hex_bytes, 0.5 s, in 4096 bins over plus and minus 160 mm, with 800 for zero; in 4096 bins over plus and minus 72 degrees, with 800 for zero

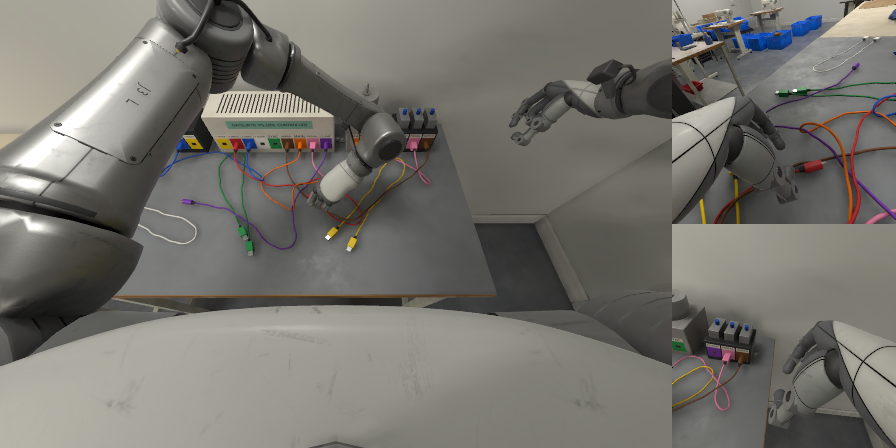R 389 342 411, -33 94 9, 26 0 96, 13, tips 16 30 122, 18 71 123, 7 47 80, -11 44 71. L -46 514 360, -31 91 27, 65 0 76, 12, tips 16 -30 122, 18 -71 123, 7 -47 80, -11 -43 71. Base. Head 0 62. Camera 1390, 0 88 47, 100 0 0

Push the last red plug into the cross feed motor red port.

800800800800800800E098008008008008008008008008008008008008C580297A7DA80085CE10800800800800800800800800800800800800800800800800800
